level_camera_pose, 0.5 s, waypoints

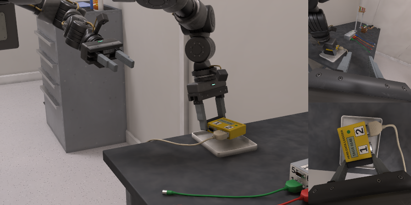R 153 470 1242, 16 97 -20, -77 -1 -64, 65. L -94 302 1252, 63 26 -73, -76 0 -65, 46. Camera 517, -1 31 95, 100 2 0
R538617561516597480423499436065 L477575563563526427424500435046

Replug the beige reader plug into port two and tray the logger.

R539624560517597480423500436055 L477575563563527427424501435046
